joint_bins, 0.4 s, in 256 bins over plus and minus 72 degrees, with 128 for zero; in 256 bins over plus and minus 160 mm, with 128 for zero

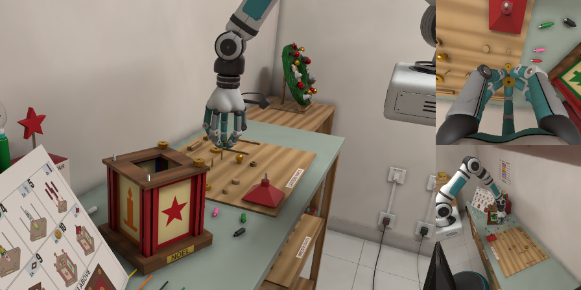R joints -13 40 110 0 30 -31, 543 112 158, 0 0 -100, 72 69 0, 19, tips 0 -16 146, 17 -6 145, 10 15 146, -10 14 145, -16 -6 145. Torso joints 830. Base. Camera 154 1086 526, 36 -87 -34, -91 -40 6

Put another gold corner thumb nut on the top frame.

113 129 107 127 147 61 7 128 128 128 128 128 128 128 128 128 128 128 128 128 128 128 128 128 128 128
